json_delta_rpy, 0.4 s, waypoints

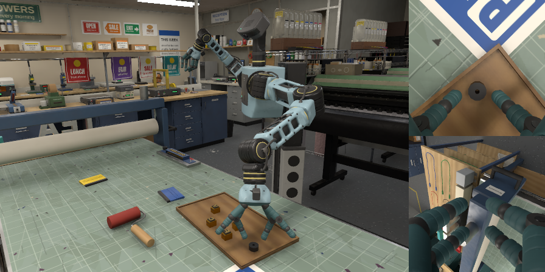R 420 -401 455, 52 -24 -82, -63 54 -56, 18, tips 19 -17 131, 19 17 131, -19 17 131, -19 -17 131. L 195 775 63, 5 37 -93, 99 -13 0, 112, tips 19 92 115, 19 -92 115, -19 -25 131, -19 25 131. Base. Camera 318 1441 514, 0 -97 -26, -100 1 -3

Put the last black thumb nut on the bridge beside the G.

{"right": {"position": {"x": 0.1, "y": 0.0, "z": 0.0}, "thumb": {"thumb_x": 0.0, "thumb_y": -0.1, "thumb_z": -0.7}, "index": {"index_x": 0.0, "index_y": -0.1, "index_z": 0.7}, "middle": {"middle_x": 0.0, "middle_y": -0.1, "middle_z": 0.7}, "ring": {"ring_x": 0.0, "ring_y": 0.8, "ring_z": -0.6}}, "left": {"position": {"x": 1.2, "y": -0.7, "z": -19.2}, "rotation": {"roll": 0.2, "pitch": -0.4, "yaw": 0.5}, "thumb": {"thumb_x": 0.0, "thumb_y": 0.4, "thumb_z": 0.3}, "index": {"index_x": 0.0, "index_y": 0.0, "index_z": -0.7}, "middle": {"middle_x": 0.0, "middle_y": -0.3, "middle_z": 0.0}, "ring": {"ring_x": 0.0, "ring_y": -0.2, "ring_z": 0.0}}, "base": {"forward": 0.1, "left": -0.1, "turn_left": 0.0}}
